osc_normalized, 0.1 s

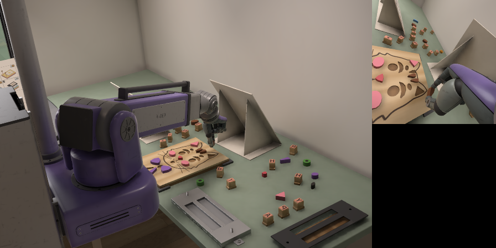R 546 377 86, 1 -1 -100, 66 75 0, 5, tips 16 28 121, 16 63 122, 7 33 70, -8 29 64, -17 31 57. Base. Camera -182 -1002 883, 38 83 -42, 89 -45 -9

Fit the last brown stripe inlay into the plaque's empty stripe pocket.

[-0.024, 0.116, -0.011, 0.002, -0.003, -0.214, 1.00, 0.000, 0.000, 0.000, 0.000, 0.000, 0.000, 0.000, 0.000, 0.000, 0.000, 0.000, 0.000, 0.000, 0.000, 0.000, 0.000, 0.000, 0.000]
